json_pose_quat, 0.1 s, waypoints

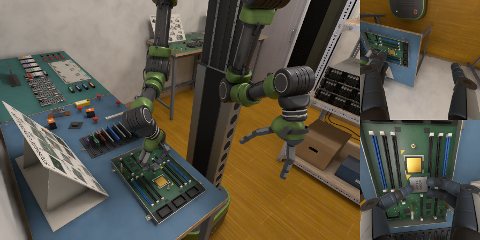R 420 112 71, 10 13 -99, 99 -2 10, 23, tips 0 -21 129, 12 20 131, -12 20 130. L 257 430 254, 18 -26 -95, 4 97 -25, 126, tips 0 75 145, 12 -74 147, -12 -74 147. Base. Camera 805 569 702, -61 -55 -57, -70 71 7
{"right": {"position": [0.420, 0.112, 0.071], "rotation": [0.008, -0.708, -0.701, -0.081], "gripper": 0.023, "thumb": [0.000, -0.021, 0.129], "index": [0.012, 0.020, 0.131], "middle": [-0.012, 0.020, 0.130]}, "left": {"position": [0.257, 0.430, 0.254], "rotation": [0.093, 0.011, 0.987, -0.129], "gripper": 0.126, "thumb": [0.000, 0.075, 0.145], "index": [0.012, -0.074, 0.147], "middle": [-0.012, -0.074, 0.147]}, "base": [0.000, 0.000, 0.000]}

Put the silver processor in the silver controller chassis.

{"right": {"position": [0.415, 0.147, 0.030], "rotation": [0.012, -0.739, -0.673, 0.011], "gripper": 0.009, "thumb": [0.000, -0.017, 0.127], "index": [0.012, 0.018, 0.130], "middle": [-0.012, 0.017, 0.129]}, "base": [0.000, 0.001, 0.000]}
